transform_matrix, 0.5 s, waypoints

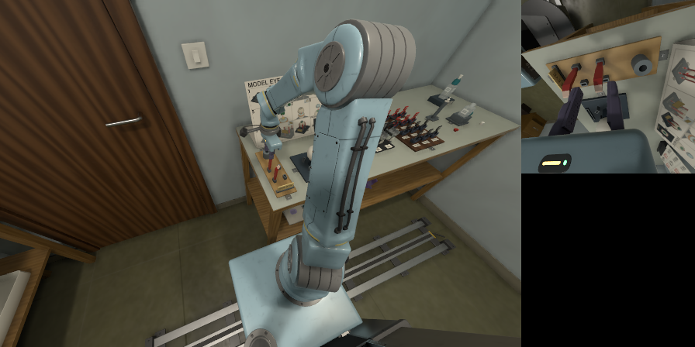R 482 -43 126, 0 4 -100, 100 -1 0, 38. Base. Camera 11 158 602, 59 -22 -78, -35 -94 0
matrix: 0.012 1.000 -0.001 0.482 0.999 -0.012 0.038 -0.043 0.038 -0.001 -0.999 0.126; gripper: 0.038
base: 0.000 0.000 0.000

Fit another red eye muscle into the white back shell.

matrix: 0.003 1.000 -0.006 0.470 0.999 -0.003 0.049 -0.047 0.049 -0.007 -0.999 0.079
